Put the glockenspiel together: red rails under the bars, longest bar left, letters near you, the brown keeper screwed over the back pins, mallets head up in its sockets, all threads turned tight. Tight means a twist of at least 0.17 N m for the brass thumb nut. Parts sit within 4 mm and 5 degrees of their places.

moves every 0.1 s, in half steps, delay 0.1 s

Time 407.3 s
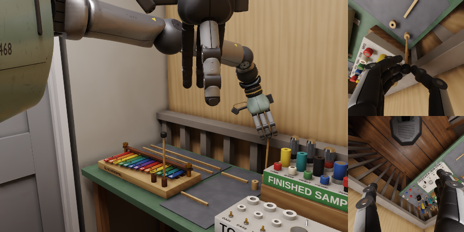C513 R511515364500600500499500600126t500425645i523574647m500574647r477574647e491426293 L582583525533594495517499598018t500519644i523484646m500483647r477486646e496496479

L495466494
L496456495
L495448494
L493436495
L476430499500498500500
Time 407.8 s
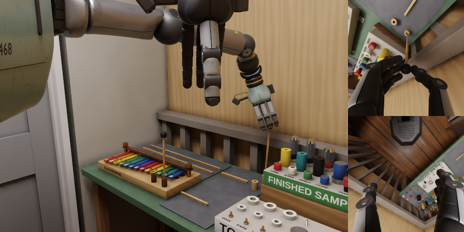C513 R511515364500600500499500600126t500425645i523574647m500574647r477574647e490426293 L582573525533594495517499598018t500519644i523484646m500483647r477486646e496489482

L446434501498498501500
L416450503497500503500
L398474503494500502500
L393492501493500504500e402486570
L395498502493502504500e406492556
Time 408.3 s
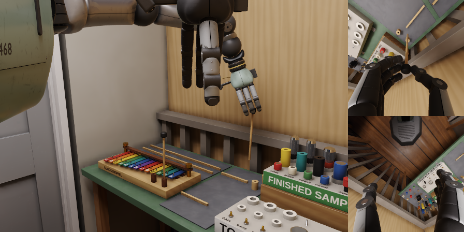C513 R511515365500600500499500600126t500425645i523574647m500574647r477574647e491426293 L564561527532594493516502599018t500519644i523484646m500483647r477486646e475475502

L396498501494502502500
L398498503494500502500
L395498505494500505500
L393498507493500504500
L393498507494500502500
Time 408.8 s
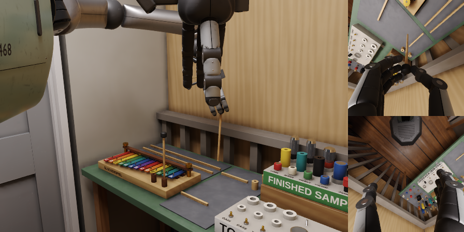C513 R511515364500600500499500600126t500425645i523574647m500574647r477574647e490426293 L536561528529595487516508598018t500519644i523484646m500483647r477486646e447477515

L393498507494500502500
L393496504493500504500
L395498502494500505500
L396500504494500505500
L396500504494500502500e419508490
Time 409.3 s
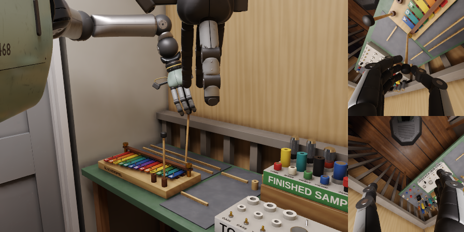C513 R511515364500600500499500600126t500425645i523574647m500574647r477574647e490426293 L504561529527595481516515598018t500519644i523484646m500483647r477486646e417487517

L399502504494500502500e426490489
L408508502494500502500e436482489
L433514501496500501500e455482491
L469518500497500503500e485488497
Re501502504 L492514499e501488502
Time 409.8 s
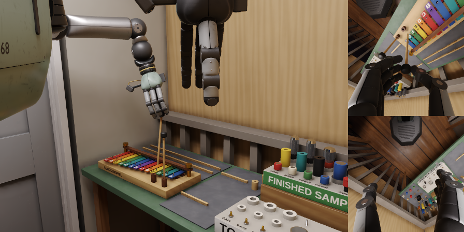C513 R511515364500600500499500600126t500425645i523574647m500574647r477574647e490426293 L484564531526594477515519597018t500519644i523484646m500483647r477486646e402484515

L497510497e507492502
L500502497e504490502
hold
hold
hold
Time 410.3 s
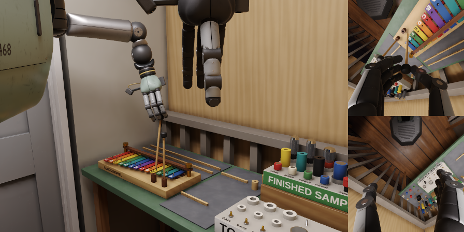C513 R511515365500600500499500600126t500425645i523574647m500574647r477574647e491426293 L484566531525594477515520597018t500519644i523484646m500483647r477486646e402483515

hold
hold
hold
hold
L499498498
